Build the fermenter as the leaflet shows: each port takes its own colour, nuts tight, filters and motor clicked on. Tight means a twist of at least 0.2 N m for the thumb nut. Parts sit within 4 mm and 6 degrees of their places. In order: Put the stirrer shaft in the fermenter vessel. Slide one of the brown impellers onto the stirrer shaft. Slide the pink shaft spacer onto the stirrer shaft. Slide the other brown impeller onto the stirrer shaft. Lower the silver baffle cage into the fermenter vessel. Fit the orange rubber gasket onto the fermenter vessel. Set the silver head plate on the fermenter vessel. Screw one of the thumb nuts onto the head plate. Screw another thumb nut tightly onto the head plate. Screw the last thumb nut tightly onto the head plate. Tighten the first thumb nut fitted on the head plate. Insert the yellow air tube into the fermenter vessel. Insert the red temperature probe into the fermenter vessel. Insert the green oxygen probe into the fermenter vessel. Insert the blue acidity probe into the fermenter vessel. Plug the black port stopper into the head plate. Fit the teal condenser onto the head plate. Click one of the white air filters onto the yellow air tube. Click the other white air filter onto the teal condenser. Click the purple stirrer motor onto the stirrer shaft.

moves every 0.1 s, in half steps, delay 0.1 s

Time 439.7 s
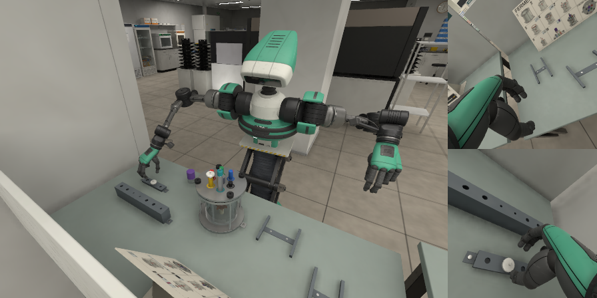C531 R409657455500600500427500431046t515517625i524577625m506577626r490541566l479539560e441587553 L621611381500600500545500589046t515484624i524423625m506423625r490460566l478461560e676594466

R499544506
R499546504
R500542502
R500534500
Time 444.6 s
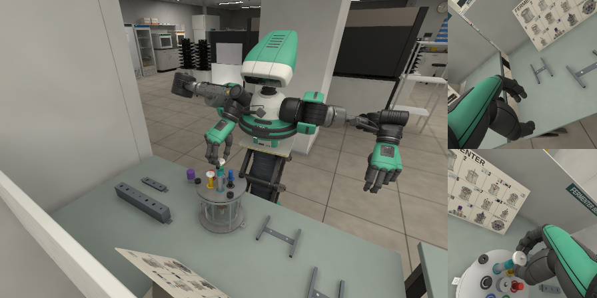C531 R498596394500600500427500432024t514528624i524566625m506567626r490543556l478542551e457552473 L621611381500600500545500589046t515484624i524423625m506423625r490460566l478461560e676594466

R500500502
R500502502
R497514504499500504500
R497526508499500510500
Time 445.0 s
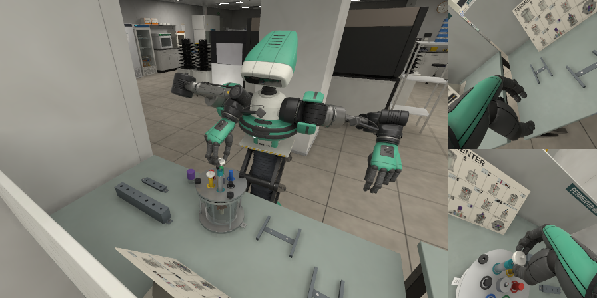C531 R498596394500600500427500432025t514527624i524566625m507568626r490543556l478542551e457552473 L621611381500600500545500589046t515484624i524423625m506423625r490460566l478461560e676594466

R499528508
R499522504497500504500
R500518502
R500516500
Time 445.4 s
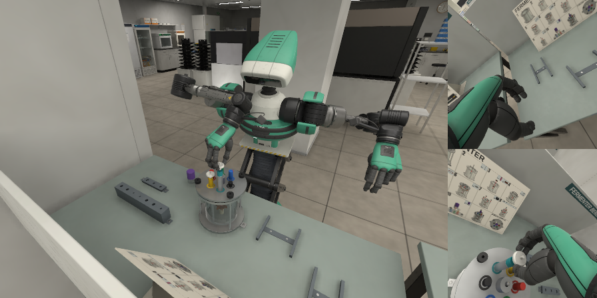C531 R498602395495600499427496431025t514527624i524566625m507568626r490543556l478542551e457553473 L621611381500600500545500589046t515484624i524423625m506423625r490460566l478461560e676594466

R500514500
R500512500502500500500t502517496i498492498m500491497
R498506500t502519494i498490497m499490496
R498500500t503522493i498489497m499488496
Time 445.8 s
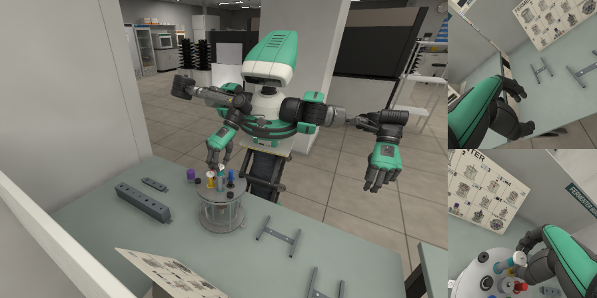C531 R498603395495600498427495432024t514528624i524566625m507567626r490543556l478542551e456554473 L621611381500600500545500589046t515484624i524423625m506423625r490460566l478461560e676594466

R498494502t503523493
R498488502
R500488500t502520494i499490497m500490496
R500492500t501516496i499492498m500492497
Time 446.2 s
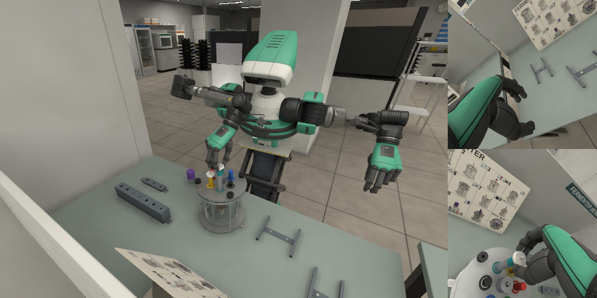C531 R497602395495600499427496432024t515528624i524566625m506567626r490543556l478542551e456553473 L621611381500600500545500589046t515484624i524423625m506423625r490460566l478461560e676594466

hold
hold
R500502500t501516496e502494502
R500508500
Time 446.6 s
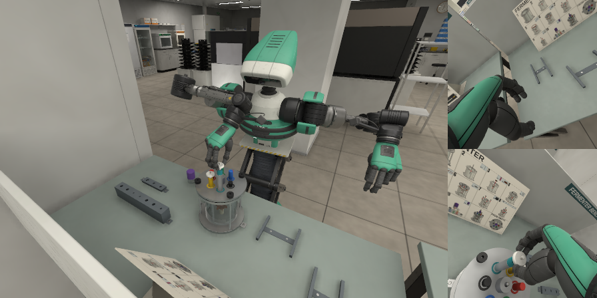C531 R497601395495600499427496432025t515527625i524566625m506567626r490543556l478542551e457553473 L621611381500600500545500589046t515484624i524423625m506423625r490460566l478461560e676594466

R500512500t501515496i499493498m500493497
R500510500
R500506502
Rt501518495i499492498m500492497
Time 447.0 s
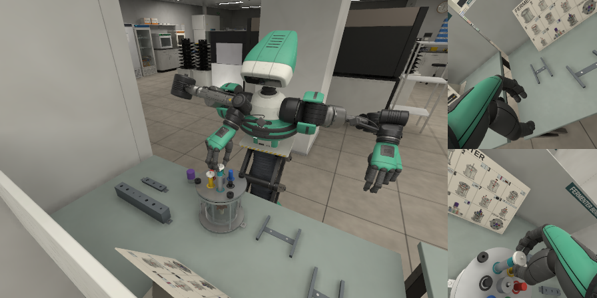C531 R498603395495600499427495432025t515527624i524566625m506567626r490543556l478542551e457553473 L621611381500600500545500589046t515484624i524423625m506423625r490460566l478461560e676594466

Rt502521494i498490497m500490497
Rt502524492i498488496m500489496
Rt501518495i499491498m500491497
Rt500506498i500497499m500497499
Rt500499500i500501500m500501500
Rt500499500i500502500m500501500
Rt500498500i500502500m500502500
Rt500498500i500502500m500502500
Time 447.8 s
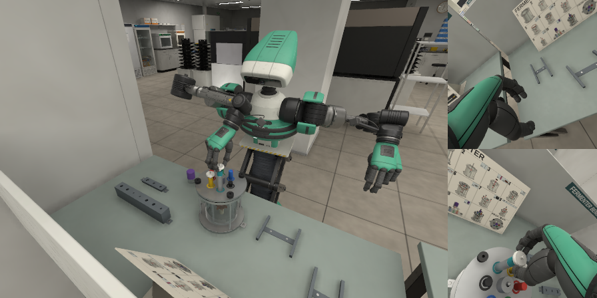C531 R497603395495600499427495432028t515526624i524568625m507569626r490543556l478542551e457553473 L621611381500600500545500589046t515484624i524423625m506423625r490460566l478461560e676594466

Rt500494500i500505500m500506500r500499501l500499501
R500500500t500490500i500511500m500510499r500500503l500500503
Rt500486500i500515500m500514499r500499504l500499504
Ri500511500r500498507l501498506
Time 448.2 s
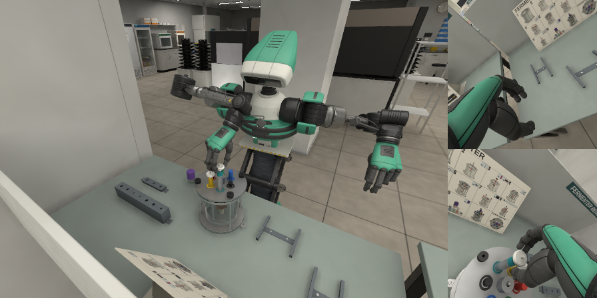C531 R497604395495600499427496432039t515520624i524574625m507575626r490542557l478542552e456553473 L621611381500600500545500589046t515484624i524423625m506423625r490460566l478461560e676594466

Rm500505500
Rr500499504l500500502
Rr500500502l500500502
Rr500500502
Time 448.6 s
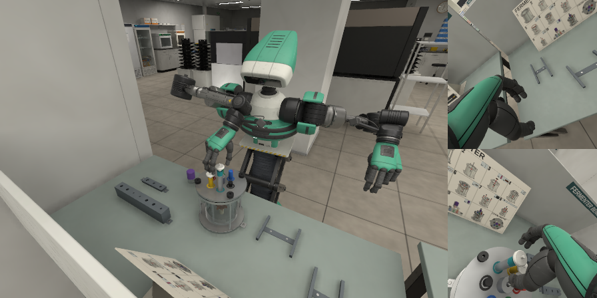C531 R497604395495600499427496432060t515509624i524584625m507584625r490540565l478540559e456553473 L621611381500600500545500589046t515484624i524423625m506423625r490460566l478461560e676594466

R500496500
R500476500l501499501
R500458502500502500500
R494460511500510500500
R484472526500518498500
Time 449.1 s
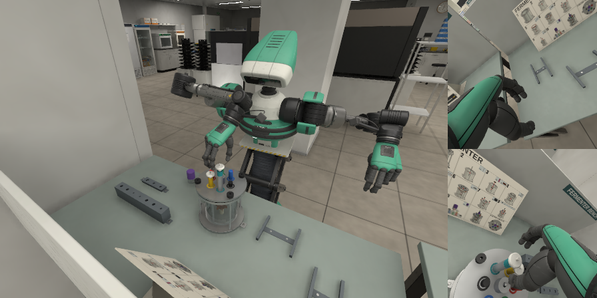C531 R497598395495600499426495433060t515509624i524584625m507584625r490540566l479539560e457552473 L621611381500600500545500589046t515484624i524423625m506423625r490460566l478461560e676594466

R470488546498528498500
R457502567498536498500e475488539
R447518584498542498500e473478555
R441528593500544498500e475468567
